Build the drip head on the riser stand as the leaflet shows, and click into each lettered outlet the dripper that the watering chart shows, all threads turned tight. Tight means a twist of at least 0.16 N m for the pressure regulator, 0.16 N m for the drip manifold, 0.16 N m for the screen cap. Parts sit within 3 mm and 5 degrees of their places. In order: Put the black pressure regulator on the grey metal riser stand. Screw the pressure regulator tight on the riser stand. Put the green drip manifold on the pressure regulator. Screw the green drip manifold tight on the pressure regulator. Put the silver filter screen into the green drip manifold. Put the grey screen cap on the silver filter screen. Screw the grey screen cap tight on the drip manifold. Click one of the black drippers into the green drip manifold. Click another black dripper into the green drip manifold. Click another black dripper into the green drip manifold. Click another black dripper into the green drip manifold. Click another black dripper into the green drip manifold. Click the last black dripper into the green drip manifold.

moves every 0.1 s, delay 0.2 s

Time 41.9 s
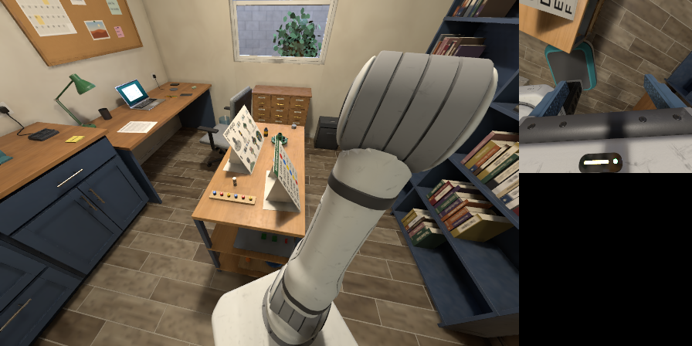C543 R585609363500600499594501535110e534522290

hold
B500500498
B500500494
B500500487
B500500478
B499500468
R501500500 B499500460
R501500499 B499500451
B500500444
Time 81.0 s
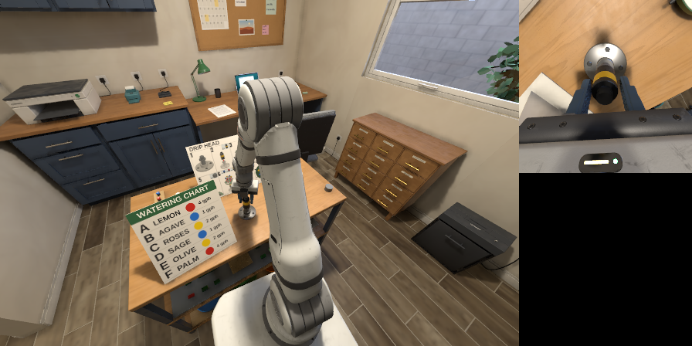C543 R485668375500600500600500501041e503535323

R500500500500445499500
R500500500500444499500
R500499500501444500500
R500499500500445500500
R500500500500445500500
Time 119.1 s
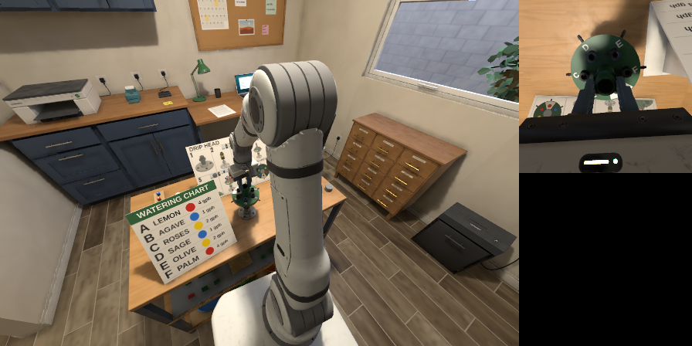C543 R484643376500600500416500446030e509526307

R500500500500468500500
R500500500500456500500
R500500500500447500500
R500499500501442500500
R500500500501440500500
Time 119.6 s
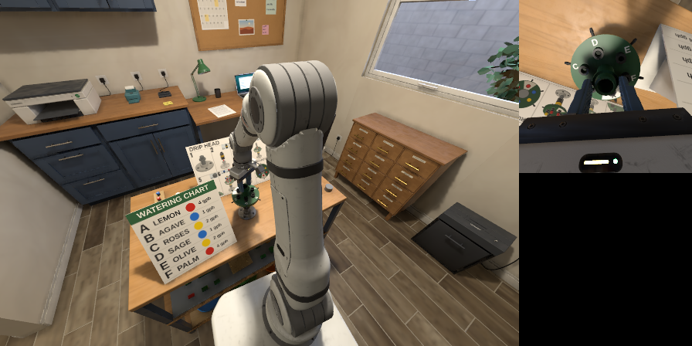C543 R484643376500600500448500415038e509526307

R500500500500440500500
R500500500500440499500
R500500500500441499500
R500500499500441500500
R500500500500441500500
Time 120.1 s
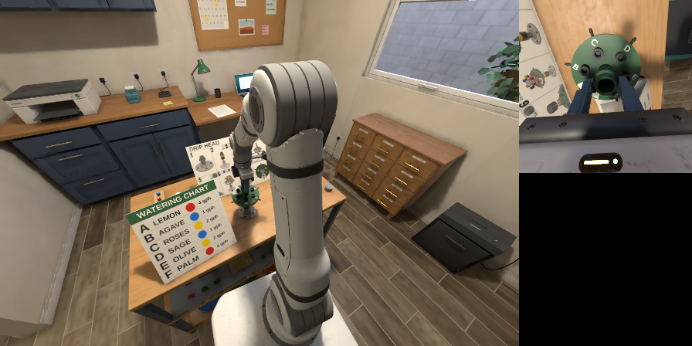C543 R484643376500600500546500411038e509526307

R500500500500440500500
R500499500500440499500
R500499500500441499500
R500500500500441500500
R500500500500440500500
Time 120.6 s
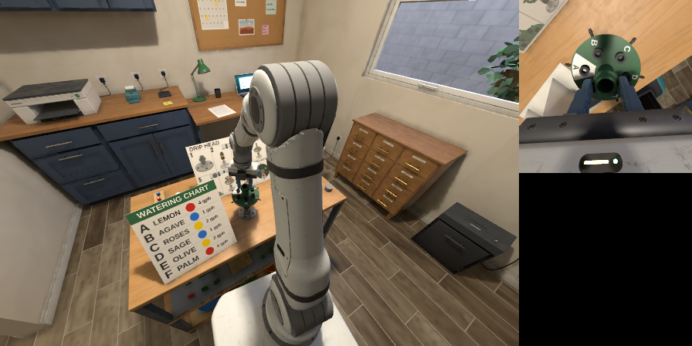C543 R484643376500600500600500495038e509526307

R500500500500440500500
R500500500500441500500
R500500500500441500500
R501500500501440499500
R500500500501440499500
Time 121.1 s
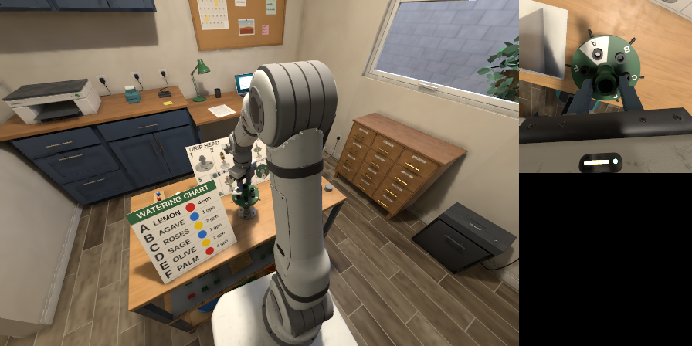C543 R484643376500600500555501583038e509526307

R500499500500442500500
R500499500500450500500
R500500500500461500500
R500500499500477500500
R500500500500491500500
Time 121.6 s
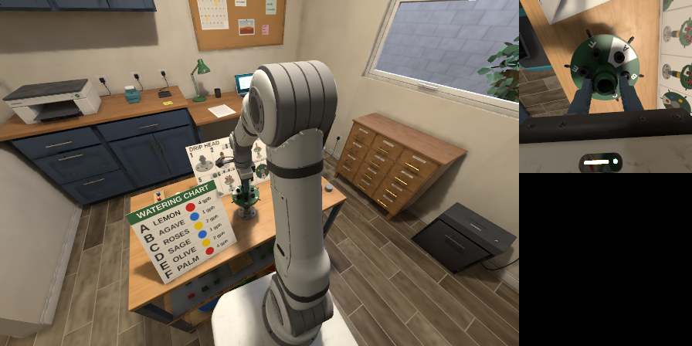C543 R484643376500600500460500592038e509526307

hold
hold
hold
R500500500500506500487
R500500500500513500500
R500500500500522500500
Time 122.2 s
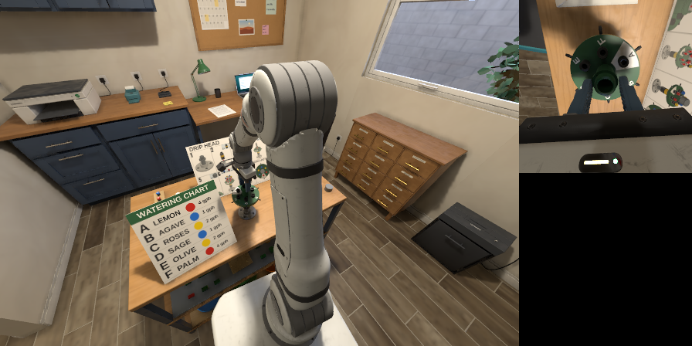C543 R484643376500600500442500582038e509526307

R500500500500531500500
R500500500500542500500
R500500500500550500494
R500500500500554500500
R500500500500555501500
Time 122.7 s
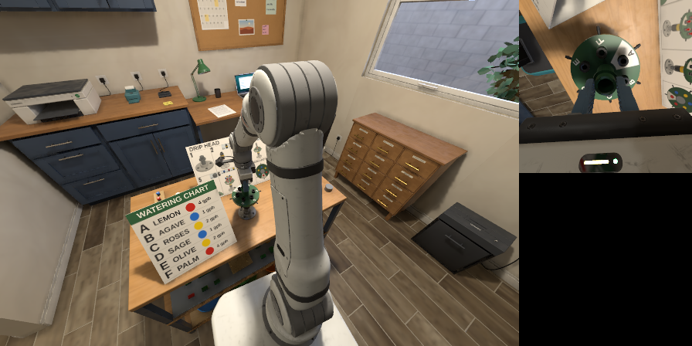C543 R484643376500600500483500598030e509526307

R500500500500555501500
R500500500500555501500
R500500500500554500500
R500500500500554500500
R500500500500555501500
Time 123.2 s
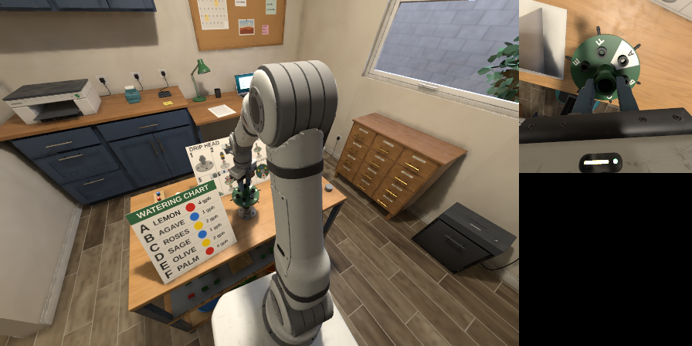C543 R485643376500600500570500571030e509526307

R500500500500555501500
R500500500500555501500
R500500500500554501500
R500500500500554501500
R500500500500555501500
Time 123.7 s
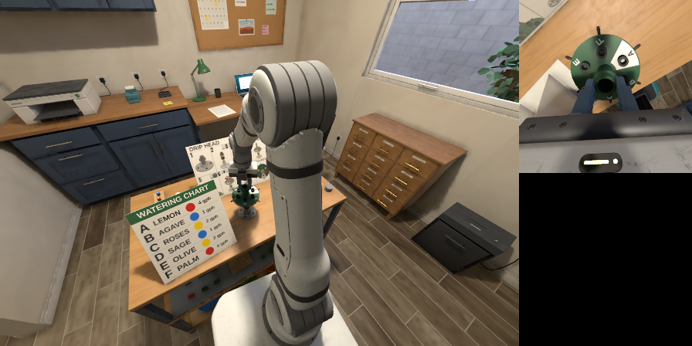C543 R485643376501600500599499483030e509526307

R500500500500555501500
R500500500500555501500
R500500500501555501500
R500500500501554501500
R500500500501549501500
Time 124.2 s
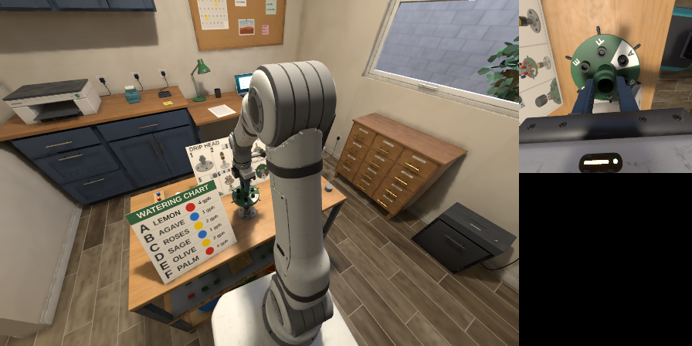C543 R485644376501600499543499410030e509526307

R500500500500543500500
R500500500500535500500
R500500500500529500500
R500500500500524500500
R500500500500518500500
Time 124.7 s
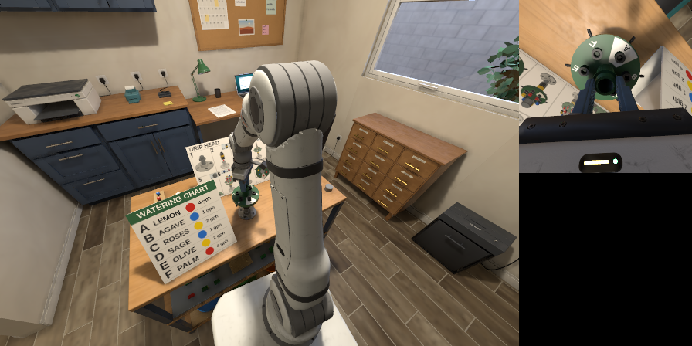C543 R484644376500600500466500406030e509526307

R500500500501510500500
hold
hold
R500500500500501500510
hold
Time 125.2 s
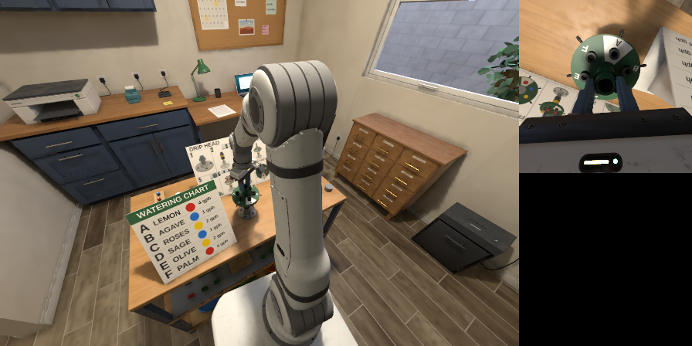C543 R484644376500600500444500417030e509526307

hold
hold
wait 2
R495490502500500500493
R488481506
R472482514
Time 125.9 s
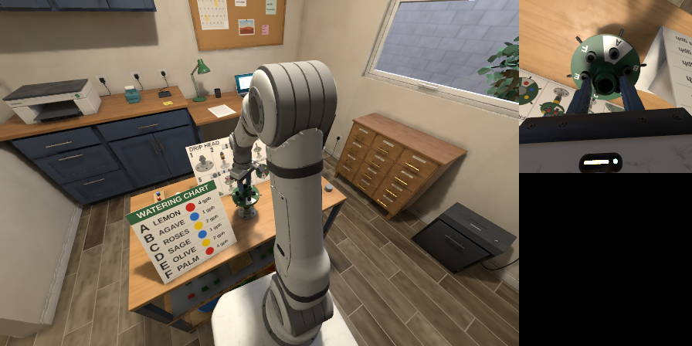C543 R484644376500600500443500418040e509526307

R457491520500499500500
R446498524
R444500523
R445502520500499501500
R445505519
